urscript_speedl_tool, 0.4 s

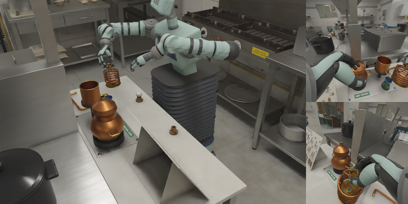R -263 627 1371, 43 82 -38, -67 1 -74, 19, tips 13 23 104, 18 55 105, 3 54 105. L -94 545 1162, -43 75 51, 77 0 64, 35, tips 12 -16 104, 18 -63 105, 3 -63 105. Base. Camera 927, -2 54 84, 100 3 0

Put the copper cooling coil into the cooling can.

speedl(in_tool([0.076, 0.140, -0.149, -0.21, 0.01, 0.29]), a=5) # right
rq_move(241) # right
set_thumb([0.000, 0.000, 0.000]) # right
set_index([0.000, 0.000, 0.000]) # right
set_middle([0.000, 0.000, 0.000]) # right
speedl(in_tool([0.000, 0.000, 0.000, 0.00, 0.00, 0.00]), a=5) # left
rq_move(144) # left
set_thumb([0.000, 0.000, 0.000]) # left
set_index([0.000, 0.000, 0.000]) # left
set_middle([0.000, 0.000, 0.000]) # left
set_base([0.000, 0.000, 0.000])
